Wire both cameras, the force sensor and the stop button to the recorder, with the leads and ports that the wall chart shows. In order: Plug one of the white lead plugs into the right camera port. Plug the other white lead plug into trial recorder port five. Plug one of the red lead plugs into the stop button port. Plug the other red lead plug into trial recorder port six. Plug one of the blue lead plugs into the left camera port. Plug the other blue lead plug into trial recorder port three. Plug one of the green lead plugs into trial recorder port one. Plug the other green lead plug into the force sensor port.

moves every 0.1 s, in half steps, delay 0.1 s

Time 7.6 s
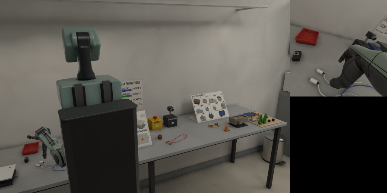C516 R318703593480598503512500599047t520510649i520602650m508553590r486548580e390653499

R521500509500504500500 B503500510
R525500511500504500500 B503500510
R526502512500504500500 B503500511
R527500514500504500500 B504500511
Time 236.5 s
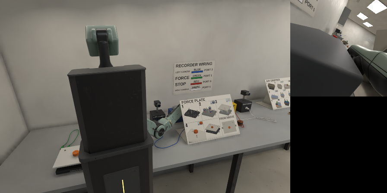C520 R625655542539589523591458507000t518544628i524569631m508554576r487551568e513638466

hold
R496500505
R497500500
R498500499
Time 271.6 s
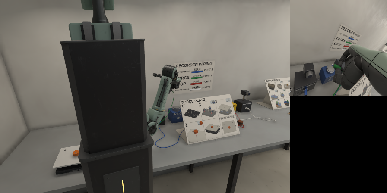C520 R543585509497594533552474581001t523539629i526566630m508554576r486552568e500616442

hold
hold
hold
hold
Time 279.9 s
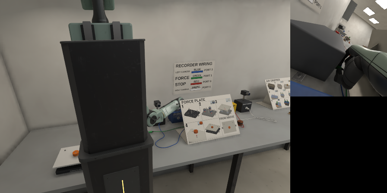C520 R606655535530594516594468511000t521542628i526567631m508554575r486552568e500610458

R489500525t504516492i502482489
R490500523
R490500526
R490500526
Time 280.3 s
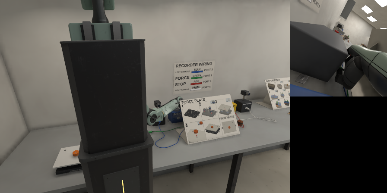C520 R605655536530594515595469507000t518542627i526567631m508554575r486552568e500609460

hold
hold
hold
R494500513
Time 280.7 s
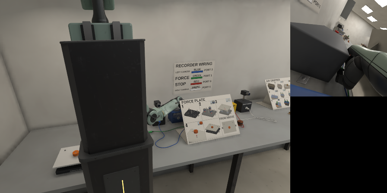C520 R605655537530594516595469507000t517543627i526567631m508554575r486552568e500608461

R496500505
R498500499
R498500496
R497500497
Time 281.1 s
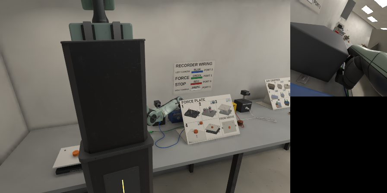C520 R605655537530594516595468508000t518542628i526567631m508554575r486552568e499609460

R497500497
R498500499
hold
hold
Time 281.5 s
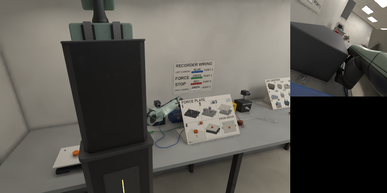C520 R605655537530594516595468508000t519542628i526566631m508554575r486552568e499609459

R500500494
hold
hold
R498500496
Rt503512494i501487492
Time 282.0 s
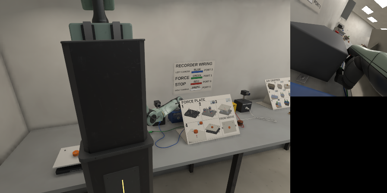C520 R605655537530594515594468508000t520542628i526566631m508554575r486552568e499609459

R500500497t501504498i500495498
R498502499t500499500i499500500
Ri500501500
R498502499t501499500
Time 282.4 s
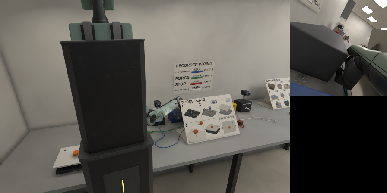C520 R605655537530594515594468508001t519541628i526568632m508554575r486552568e499609459

Ri501500499
Rt500497500i500502499
R500496497t501493501i499509499m500499504r500498503
R497490495t502491500i498512499m500499507r501497507
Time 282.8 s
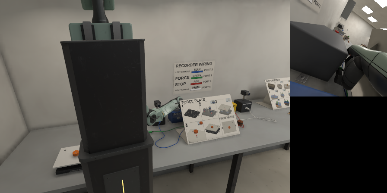C520 R605655536530594515595469508004t520539628i526570631m508554576r486552568e499609459

R495482490t502495501i497508500m500500507r501497508
R492476485t501500500i498502500m500500507r500499507
R487468478t501503500m500500507r500500505
R480464472496500502500r500500503
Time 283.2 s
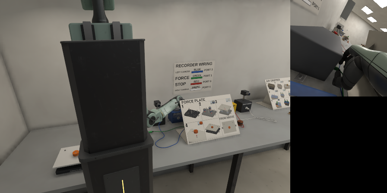C520 R603649533530594516595468508013t522534628i523579630m508553586r486549578e497612456

R471466467487498502500i500499500
R462468464480496504500m500500501
R452472466475492510500r500500501
R443472471470490513500
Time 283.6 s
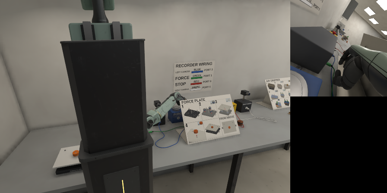C520 R596643526528596507595472513011t522535628i523578630m508553589r487549579e494615454

R432474475468486515500
R421474479471482518500
R411476478476478519500
R404478480479474519500
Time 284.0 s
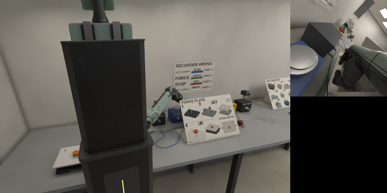C520 R580637520517598489595486529011t522535628i523578630m508553589r487549580e490617453

R401484477483470517500
R400488474488468516500
R405494473493466515500
R410498469497464513500
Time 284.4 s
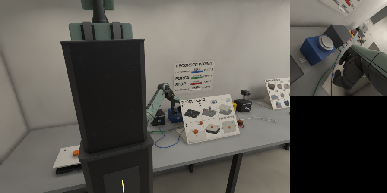C520 R556634513510598482584501554011t522535628i523578630m508553589r487549580e481622446

R420502465502464513500
R428506461504464514500
R436510461507466514500
R442514460508466515500
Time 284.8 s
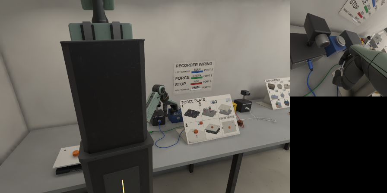C520 R539635505506599488566505575011t522535628i523578630m508553589r487549580e473627435

R445516463508466515500
R447516467509466514500
R447516473508466512500
R449516477506464511500
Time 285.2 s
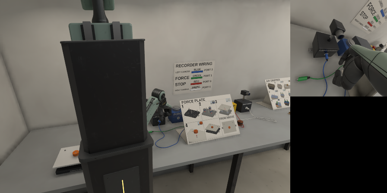C520 R528638499501600495547505588011t522535628i523578630m508553589r487549580e468629427

R449518482506464511500
R451518486505464510500
R451518489505464510500
R451518492503464508500
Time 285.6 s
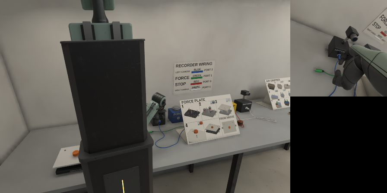C520 R517642495495600498521503598011t522535628i523578630m508553589r487549580e462630420

R456516496505468507500
R463514497503472505500
R474512496502480504500
R483508498502488504500
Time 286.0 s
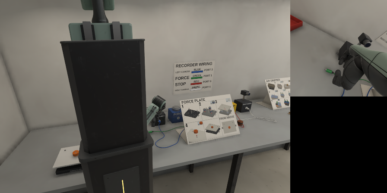C520 R507645494492600499498500600011t522535628i523578630m508553589r487549580e460631418

hold
hold
hold
hold
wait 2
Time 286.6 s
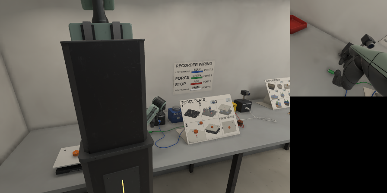C520 R506646494490600500494500600011t522535628i523578630m508553589r487549580e459631418

hold
R502512501500498500500
R500528503500494500500
R500548506500492500500
R501562508500490500500
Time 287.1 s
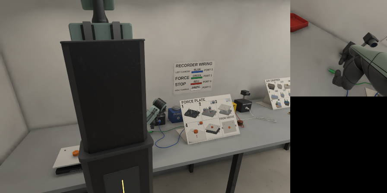C520 R506650495490600499491500600011t522535628i523578630m508553589r487549580e459631417

R502560507500492500500
R502548504500494500500
R499534502
R498524499
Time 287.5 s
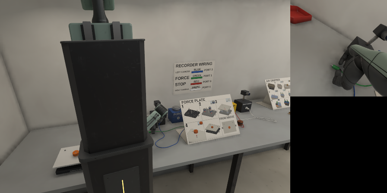C520 R507662496490599498486500599011t522535628i523578630m508553589r487549580e458631416

R500516500
R500510500
hold
hold
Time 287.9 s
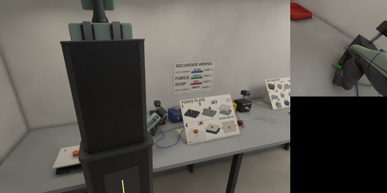C520 R506665496490599499486500599011t522535628i523578630m508553589r487549580e457631416

Rt500503501i500497501
Rt500504501i500496501
R500504500i500496500
Rt500502500i501495500
Ri501495500
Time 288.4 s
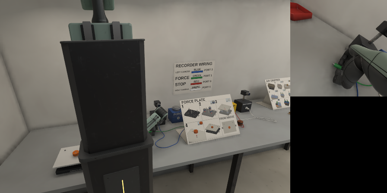C520 R506665496490599499486500599005t522539629i524574630m508553589r487549580e457631416

Rt500501500
R500502500t500502501i500496501
Rt500499500i500499500
Rt500502498i500497498m500500498r500500497
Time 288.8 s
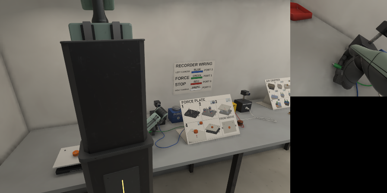C520 R506665496490599499486500599002t522540629i524570631m508553589r487549580e457631416

Rt501506496i501494496m500500496r500500496
R500504500t501507497i501493497
Rt501508498i501493498m500500496r500500497
R498504499m500500496r500500497
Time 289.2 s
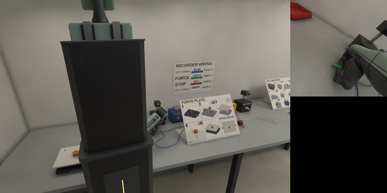C520 R506665496490599499486500599001t522541627i525568629m508553585r487549576e457631416

Ri501493498m500500496r500500497
Ri501493497m500500496r500501497
Rm500500496r500501497
hold
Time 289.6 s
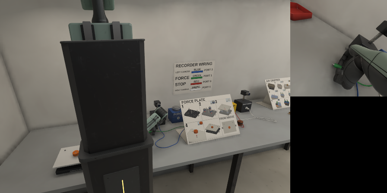C520 R506665496490599499486500599001t522541627i525568629m508553579r487550572e457631416

Rm500501497r500501497
hold
R500502500
R500496500m500500499r500501498
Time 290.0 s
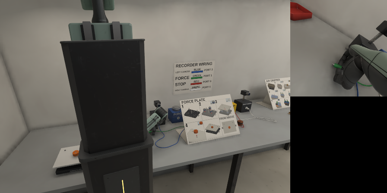C520 R506665496490599499486500599001t522541627i525568629m508554576r487551569e457631416

R501486498
R503472497500502500500
R508462494498508499500t501505498i501495498
R514458491497516497500t501502499i501497499
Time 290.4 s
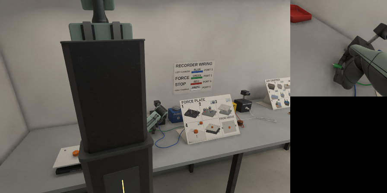C520 R507661496490600499487500599001t522541628i525568630m508554576r486551567e457631416

R520458489497524497500t501503499
R528458490495530496500t501504498i501496498
R532460493493532496500t501505498i501495498
R534462500491534498500t501506498i501494497
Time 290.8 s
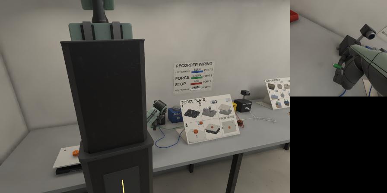C520 R513650493492600497510504599001t522540628i525569630m508554576r486551567e459631417

R534466506490534496500t501507498i501493497
R535468512488534495500t501508497i501493496
R535472515485534495500
R537474516485534495500t501509497i501492496
